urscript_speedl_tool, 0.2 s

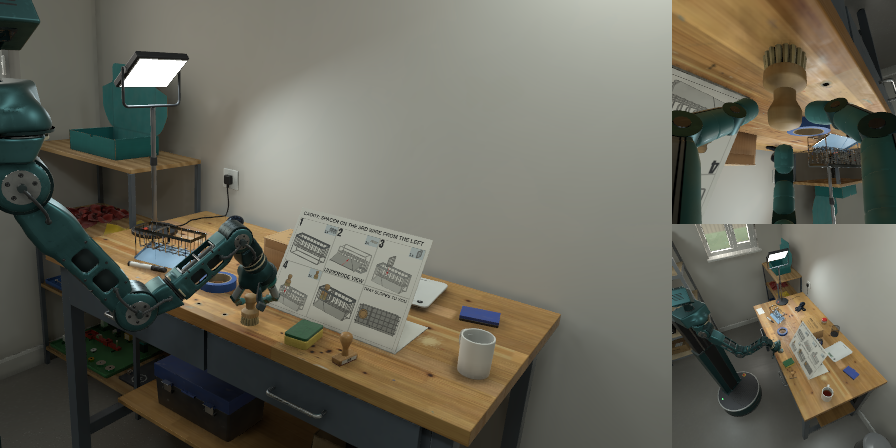R -174 617 1388, -17 77 62, -94 -32 13, 46, tips 0 -34 152, 26 15 152, -26 15 151. Base. Camera 704, 2 28 96, 100 -7 0

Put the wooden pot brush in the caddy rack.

speedl(in_tool([-0.004, 0.003, 0.082, 0.00, 0.00, 0.00]), a=5)
rq_move(169)
set_thumb([0.000, 0.000, 0.000])
set_index([0.000, 0.000, 0.000])
set_middle([0.000, 0.000, 0.000])
set_base([0.000, 0.000, 0.00])
